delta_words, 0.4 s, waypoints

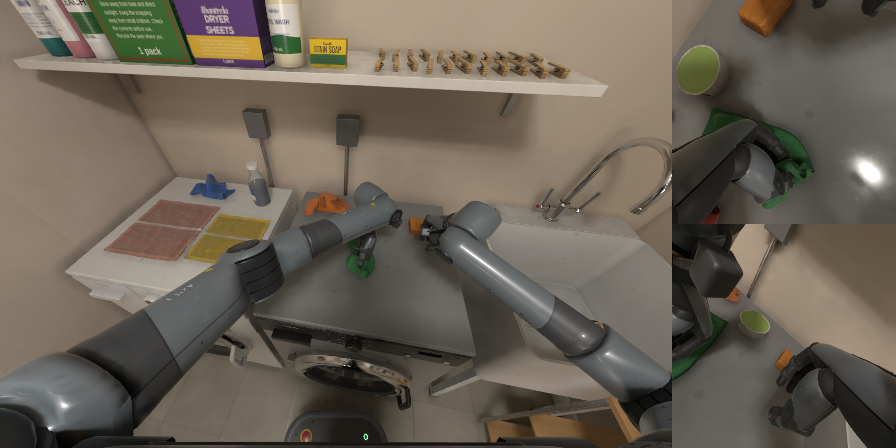R 274 520 428, -1 100 0, 8 0 100, 28, tips 17 24 124, 26 69 125, 6 69 125, -15 69 121. L 81 593 408, -29 72 -62, -30 -69 -66, 5, tips 17 -39 122, 25 -59 124, 6 -60 124, -13 -56 121. Base. Head 0 46. Camera 1477, 0 72 70, 100 0 0

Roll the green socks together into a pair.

R right 0 close 1t500500500i500500500m500499500r500500501 L right 1 down 1 away 1 tipaway 0 close 5t501489496i499506498m500503499r500500500 B500500500
